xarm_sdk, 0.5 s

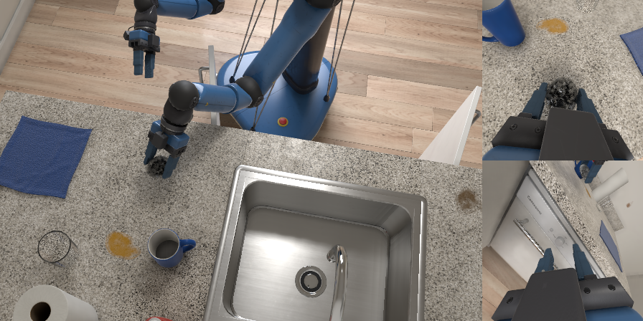R 586 8 791, 54 74 -39, 59 0 81, 40. L 718 346 862, 60 23 -77, 29 -96 -6, 59. Camera 829 906 2058, -23 -34 -91, -83 56 0
right.set_servo_cartesian([586.3, 8.3, 791.5, 115.9, -26.2, 131.9])
right.set_gripper_position(358)
left.set_servo_cartesian([718.1, 345.6, 862.3, -175.7, -39.8, 14.1])
left.set_gripper_position(532)

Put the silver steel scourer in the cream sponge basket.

right.set_servo_cartesian([585.8, 7.3, 791.8, 115.9, -26.2, 131.9])
left.set_servo_cartesian([601.5, 284.7, 887.8, -149.3, -49.4, 8.2])
left.set_gripper_position(473)
